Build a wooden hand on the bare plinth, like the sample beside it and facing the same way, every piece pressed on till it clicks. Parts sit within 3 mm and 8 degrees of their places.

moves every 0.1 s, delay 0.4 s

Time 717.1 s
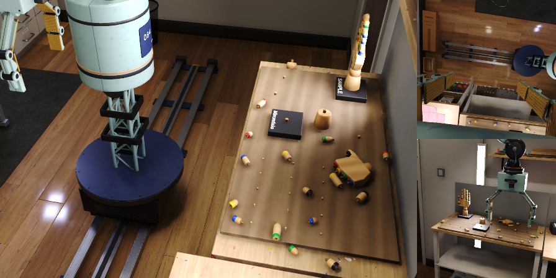C539 R400643487500600500521500598176e408474570

hold
B500495500
B500484500
B500468500
B500455500
B500448500
B500448500
B500455500
B500467500
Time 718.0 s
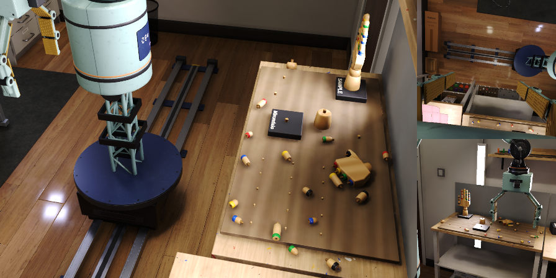C539 R397643477500600499521501598176e405474559

B500484500
hold
hold
hold
hold
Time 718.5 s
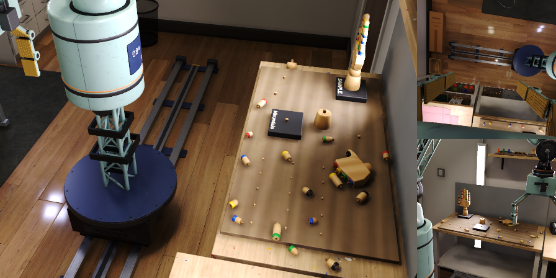C539 R393643456500600501521499598176e401474539

hold
hold
R500502500
R500506500e500506500
R500512500e500512500
R500517500e500518501
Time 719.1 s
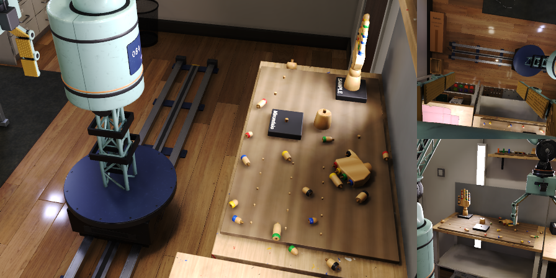C539 R393643457500600500521500598176e401474540

R500521500e500521500
R500525500e500523498
R500526500e500523497
R500523500e500522499
R500523500e500522499
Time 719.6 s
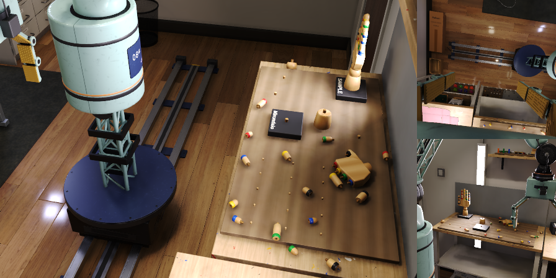C539 R393647457500600500521500598176e401479539

R500521500e500521500
R500521500e500521500
R500519500e500520501
R500521500e500521500
R500521500e500521501
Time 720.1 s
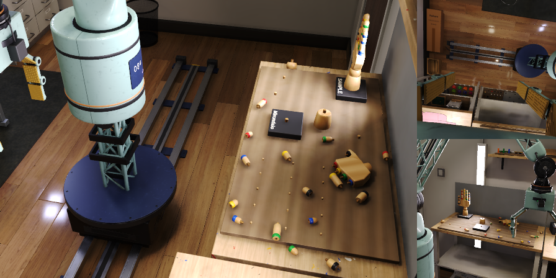C539 R393661457500600500521500598176e401493538

R500521500e500522501
R500521500e500522501
R500522500e500522500
R500522500e500522500
R500522500e500522500
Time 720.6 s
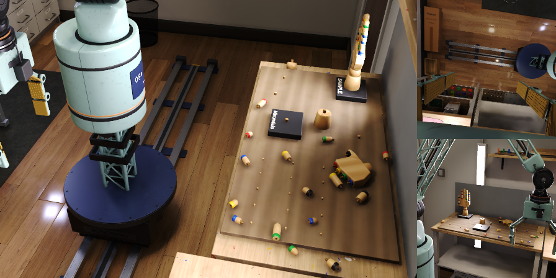C539 R393671457500600500521500598176e401502538

R500522500e500522500
R500522500e500522500
R500522500e500522500
R500522500e500522500
R500520500e500521502
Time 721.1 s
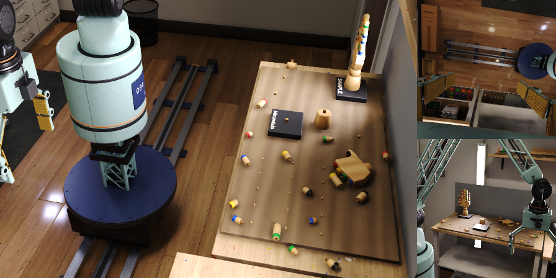C539 R393683457500600500521500598176e401513539

R500515500e500519505
R500509500e500513504
hold
hold
hold
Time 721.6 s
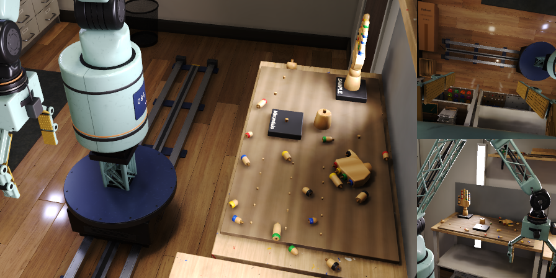C539 R393694457500600500521500598176e401525539

hold
hold
R512501505500500500460
R525501511501501500460
R541501518501501501460
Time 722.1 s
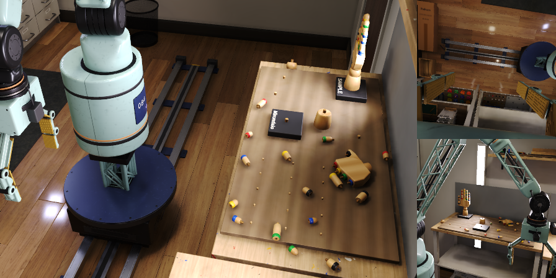C539 R393696457500600500521500598176e401528540

R551502523501501501460
R559502526501501500460
R560502527502501499460
R561502527502501499460
R561501527502501499460
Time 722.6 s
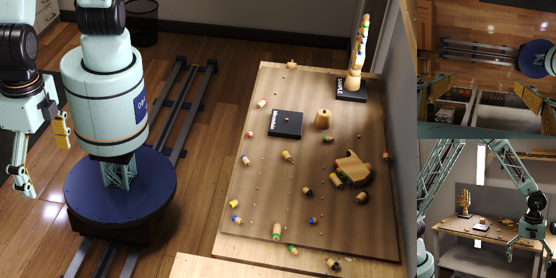C539 R402697461499600501522499597157e406527542

R561502527502501498471
R560502526502502498500
R560503526
R561502527502501498500
R561502527502501497500
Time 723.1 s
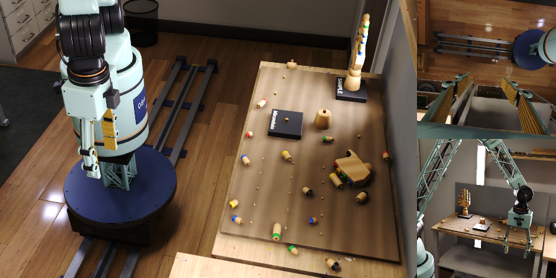C539 R434698474497600502524499597088e422524549

R561502527502501497500
R561502527502501497500
R561503527501502497500
R561503526
R561502527502501498500
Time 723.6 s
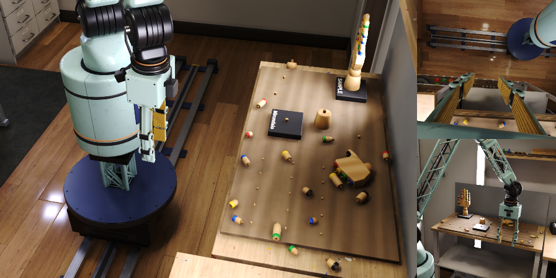C539 R466699488496600503527498596074e438523554

R561502527502501498500
R561502527501502497500
R561503527
R561503526501501497500
R561502526501502497500
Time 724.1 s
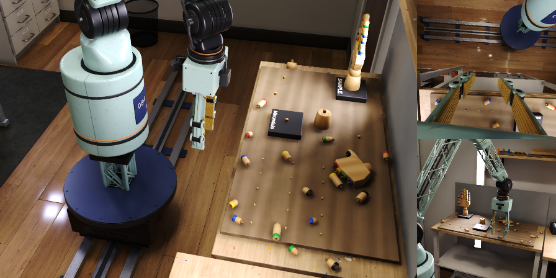C539 R498700502496600503529498596074e455525560

R561502527
R562502527500501497500
R562503527500502498500
R561503527
R561503527500502497500
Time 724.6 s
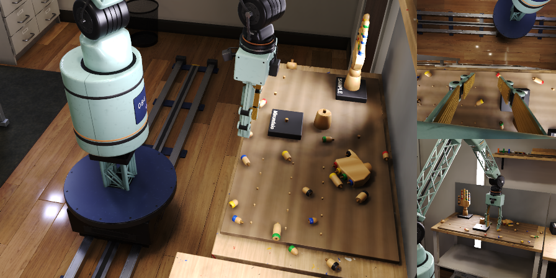C539 R532701517496600503532499595074e475531567

R561502527
R561502526500502497500
R557503524500502497500
R550503522
R538501516500501497500
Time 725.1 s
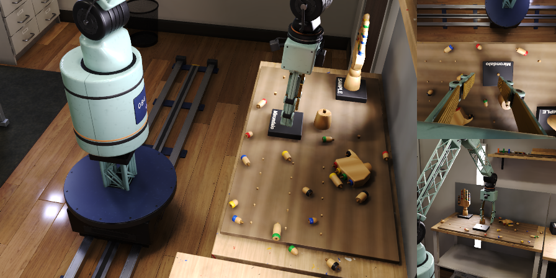C539 R561702529496600501535500594074e490537572

R527502511500501497500
R514500505
hold
hold
hold
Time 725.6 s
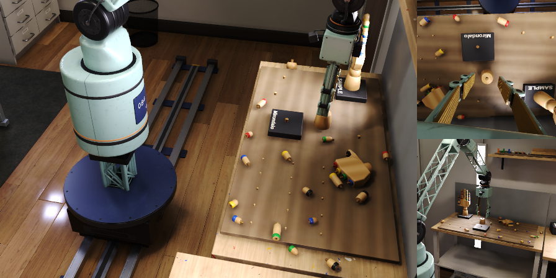C539 R589703542497600500538501593074e506546579

R493494497
R486489495500500499500
R486498495
R492516497500500499500
R498532498
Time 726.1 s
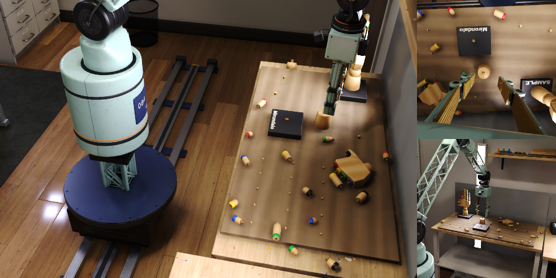C539 R592703542500600500538500593074e506546579

R499535499
R501532500
R500525500
R500513500
R500505500
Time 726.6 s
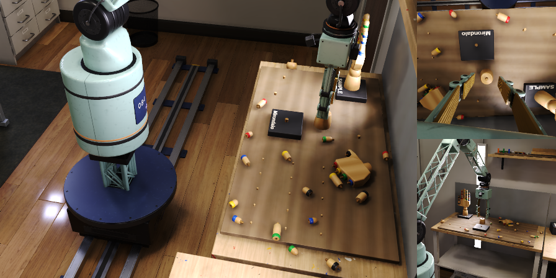C539 R587707541501600500538499593074e505545577

hold
hold
R500500500500500500460
R500500500500500500460
R500500500500500500460
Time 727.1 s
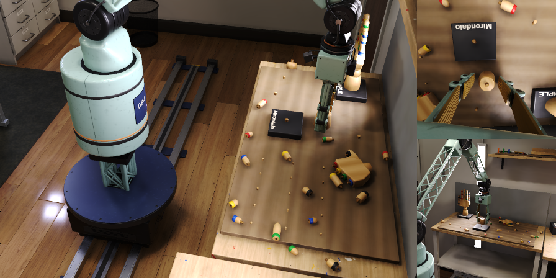C539 R587718541501600500538500593074e510550575

R500500500500500500460
R500500500500500500460
R500500500500500500460
R500500500500500500490
R500500500500500500490
R500500500500500500490
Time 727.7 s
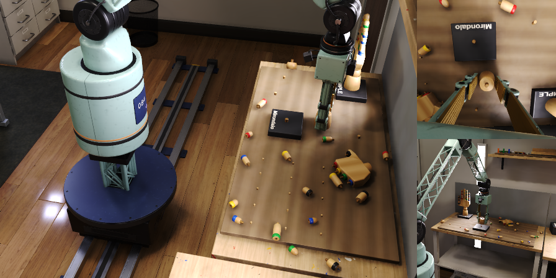C539 R587718541501600500538500593050e510550575

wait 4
R500487500
R498476500
R489475500500502500500
R478486498501504500500
R461493497501507501500
R449494496501509501500
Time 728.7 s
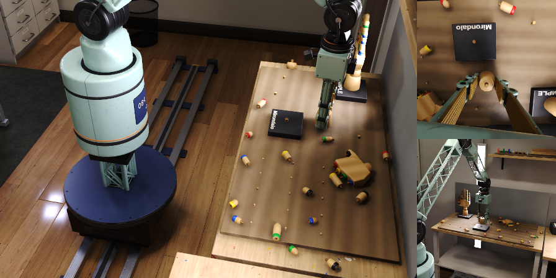C539 R587715541501600500538500593049e509549575

R448493497500509502500
R456492497500507502500
R472499498500505503500
R485508499
R495509500
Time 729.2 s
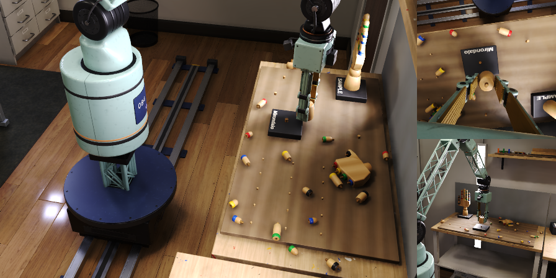C539 R569708540502600500548499588049e497539576

R499504500500500501500
hold
hold
R500501500500500499500
R500503500
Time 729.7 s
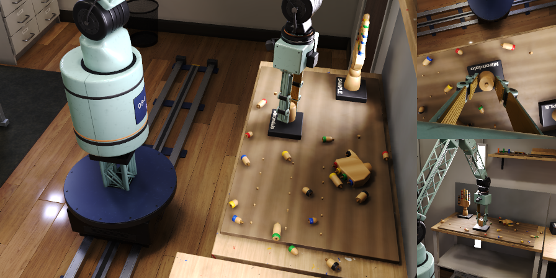C539 R558709539500600500553500585049e490535576

R500505501499500499500
R501506501
R500506500
R500507499
R500508500
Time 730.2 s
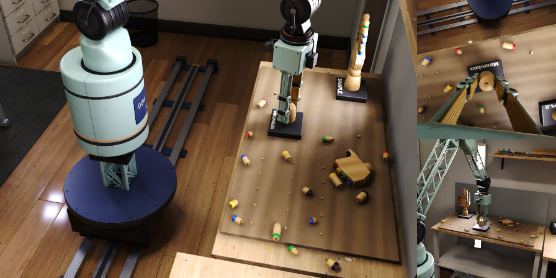C539 R559710539501600500553499585049e490536575

R500508500
R500509500
R500508500
R500505500
R500502500
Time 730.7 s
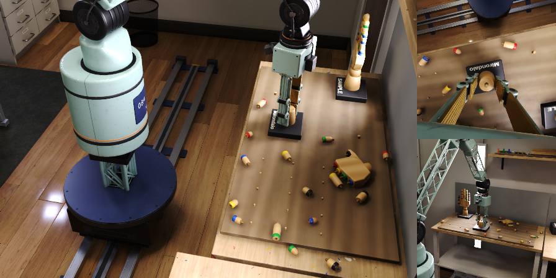C539 R559713539502600499553500585049e492537575

R500501500
hold
hold
R500501500501500500515
hold
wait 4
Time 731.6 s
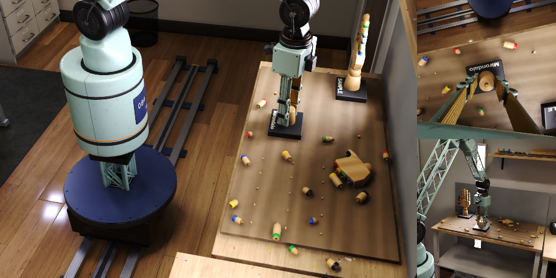C539 R559713539502600500553500585049e492537575

R500497500
R500490500
R500479500
R500467500
R500464505499496501500
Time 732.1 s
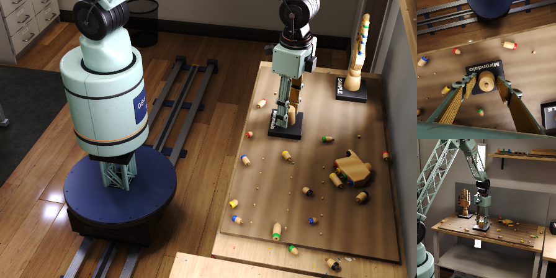C539 R559713539502600500553499585065e492537575

R501470516498490503500
R503480531496482505500
R505489544494474507500
R507497555494468509500
R510504561495466510500
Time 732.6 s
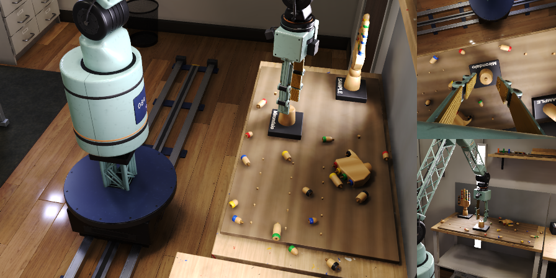C539 R559699540502600499550500587065e485531579

R510508563496467510500
R510510564497467510500
R511510563497467510500
R511510562498468510500
R511510562498468510500
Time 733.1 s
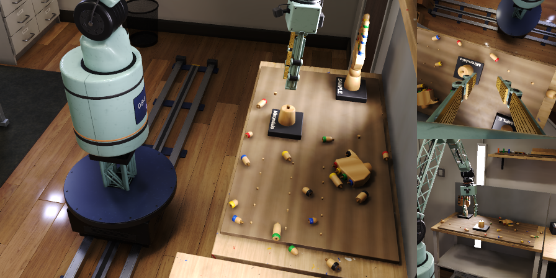C539 R563696566491599487500513599065e488529597

R511510562498468510500
R511511564497468510500
R512513563497468510500
R512514561496469510500
R512515555496471510500
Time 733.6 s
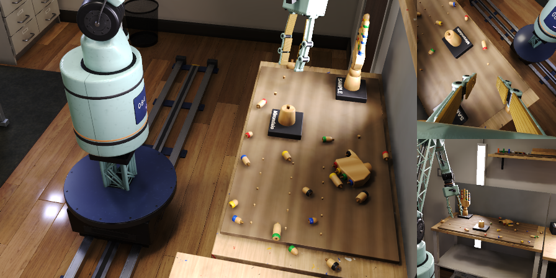C539 R569701599485595472441515580065e499534619

R510515545497476508500
R507514531499482506500
R504509518500489503500
R502505507
hold
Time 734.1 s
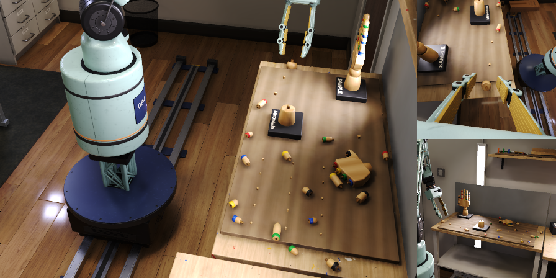C539 R575708630488589456406504534065e509543645

hold
R499510492501499500496
R498520486
R498525484
R497520488
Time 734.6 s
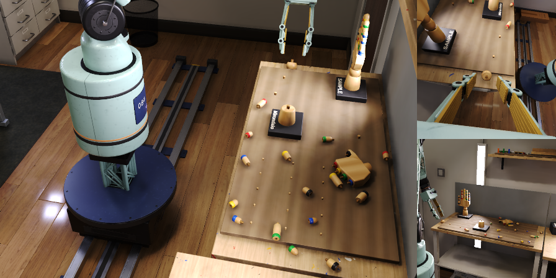C539 R577711637490588453402500521065e512548653

R498512493
hold
R500500500
R500500500
hold
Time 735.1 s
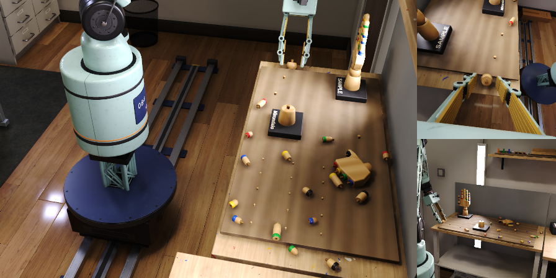C539 R576721631490588453402500521061e516551651

hold
R500500500500500500460
R500500500500500500460
R500500500500500500460
R500500500500500500460
R500500500500500500462
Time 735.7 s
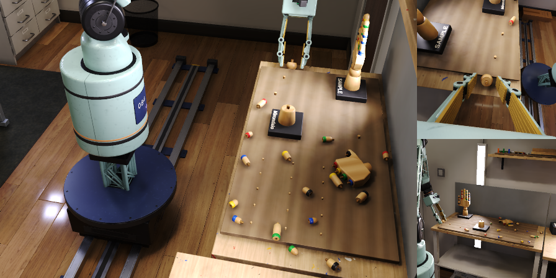C539 R576721631490588453402500520061e517551651

hold
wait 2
R500487500
R500474498
R497468488502504498500
R495474473504510497500
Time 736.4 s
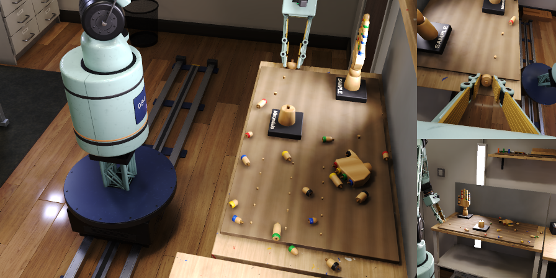C539 R576721631490588453402500520036e517551651

R491480455507517496500
R489485443508521495500
R489488437508523494500
R489488438507523493500
R489488439506522493500
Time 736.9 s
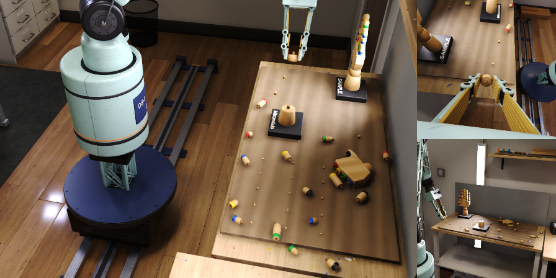C539 R574709624490590457404503529036e507541640

R489489440505522494500
R490489441505522494500
R490490441504522494500
R489489441504522494500
R489491441504522494500
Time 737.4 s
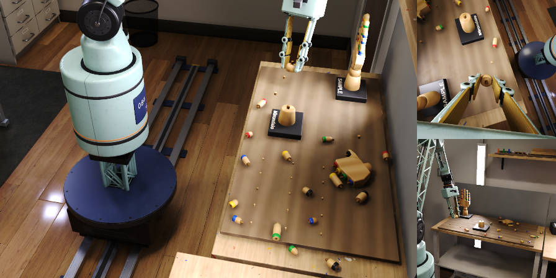C539 R568703595487596475422506563036e500534618

R490491441505522494500
R491492443504521494500
R491493445504520494500
R493501459502515495500
R496508475501509496500
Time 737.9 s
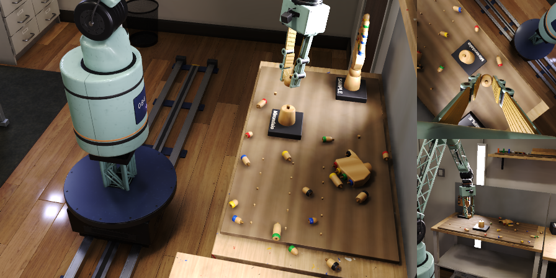C539 R562697564491599491455504589036e490530595

R499510490499504498500
hold
hold
hold
hold
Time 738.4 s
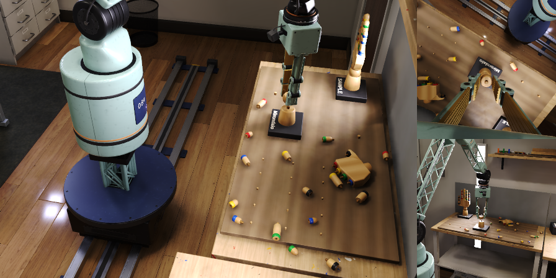C539 R558697539500600501485499599036e483531579

hold
hold
R501500501
hold
hold
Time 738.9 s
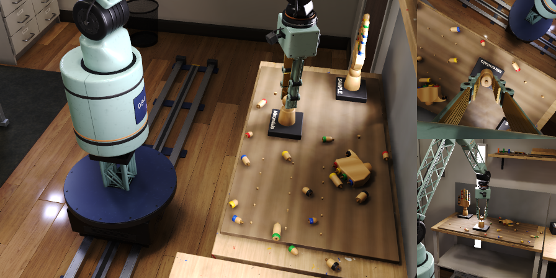C539 R558698539501600500485500599036e483530579

hold
R500501500499500501500
R500502499498500502500
R500505500
R500507500
R500507500
R500507500
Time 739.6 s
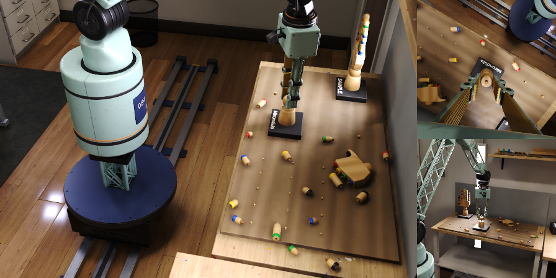C539 R558698539500600500485500599036e484531580

R499507500
R500508500
R500508500
hold
R499504500
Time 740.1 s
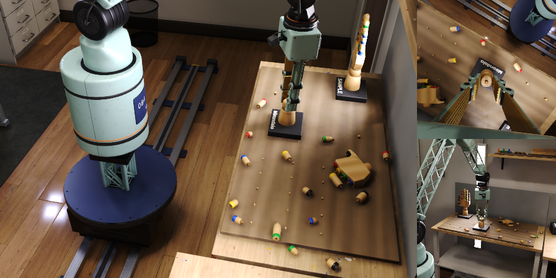C539 R558701539499600498485501599036e486532579

R499501500
R499501500
hold
hold
R500500500
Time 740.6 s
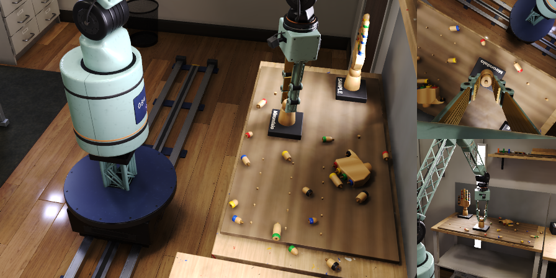C539 R558701539499600498485502599036e486532579

R500501500500500501500
R500504500
R500508500
R500508500
hold
R500504500
R500502500
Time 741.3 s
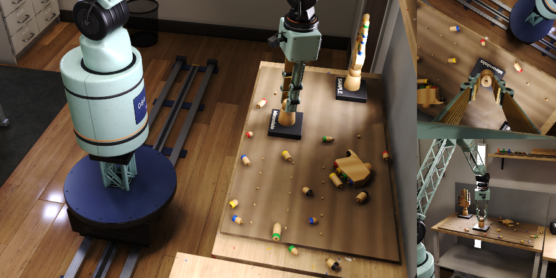C539 R558701539498600498485502599035e487532579

R500501500
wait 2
R500501500501500501540
R500501500501500501540
R500501500500500500540
R500501500500499500540
R500500500500499500540
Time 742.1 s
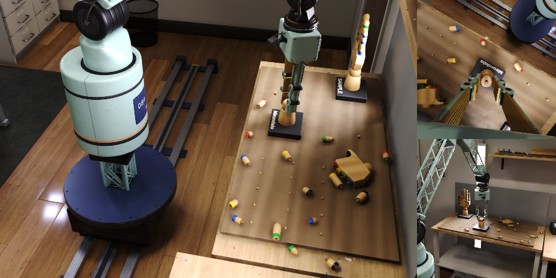C539 R558702539498600498485502599035e487533579

R500500500500500500540
R500499500500500500532
hold
R500500500
hold
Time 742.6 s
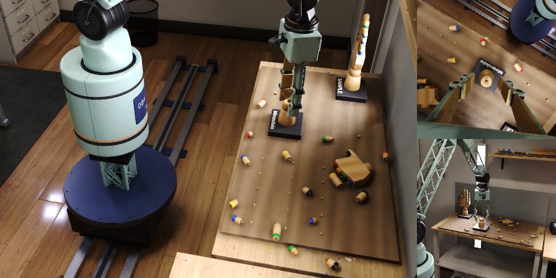C539 R559702539498600498484502599082e488533579

R500496500
R500489500
R502480499501500499500
R505472497502500497500
R512474488504500493500
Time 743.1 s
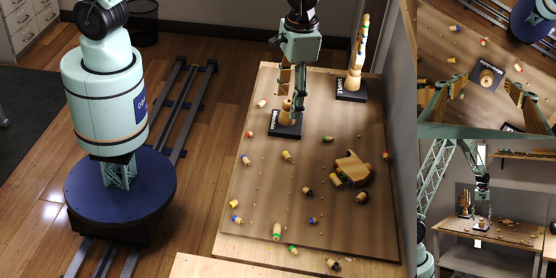C539 R559702539498600498484501599113e487533579

R522484473506499485500
R527498460508498481500
R524508454507498480500
R522514452505497481500
R519518452504497481500
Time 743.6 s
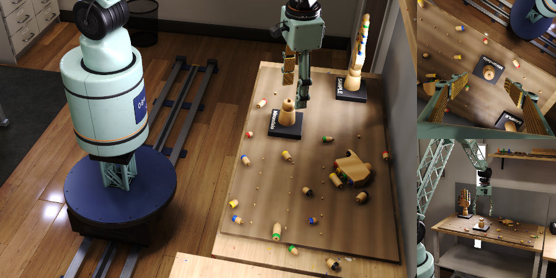C539 R562690536505600501484499599113e481529580

R519520451503498481500
R517522452502499481500
R516522452501499482500
R515523450501499481500
R515522450502500479500
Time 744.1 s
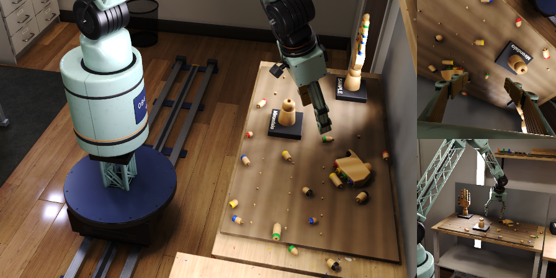C539 R574696513535593513478494597113e479535560

R513518456502501481500
R510512467502502485500
R506506481501502490500
hold
R500501499499501498500
